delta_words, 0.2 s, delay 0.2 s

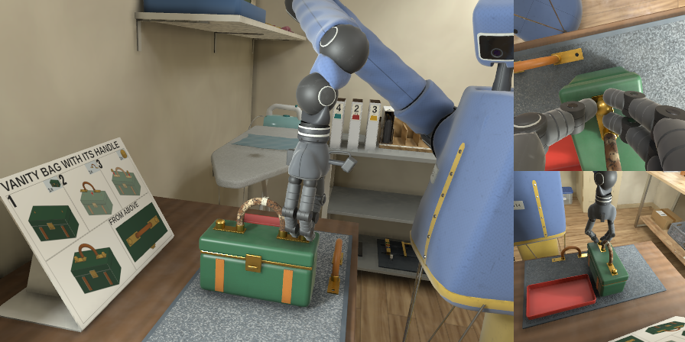R 113 333 786, 0 100 -1, -49 -1 -87, 6, tips 0 -14 176, 15 14 177, -15 15 178. Camera 496, 1 27 96, 100 -5 0

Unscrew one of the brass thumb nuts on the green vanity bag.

R left 2 ccw 43 close 6t500508497i500493497m500492497
